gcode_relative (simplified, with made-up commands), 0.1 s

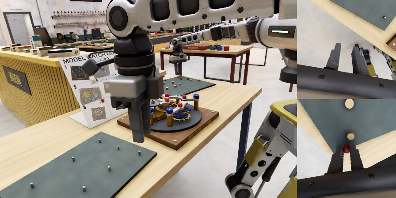R 307 -718 39, 0 0 -100, 93 36 0, 15. L 528 264 167, 0 0 -100, -40 -92 0, 24. Base. Camera 506 600 363, 1 -93 -36, -100 1 -7

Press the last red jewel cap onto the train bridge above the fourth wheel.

T1 G91 G1 X0.6 Y4.5 Z21.2 A0.0 B0.0 C0.0 S0.0
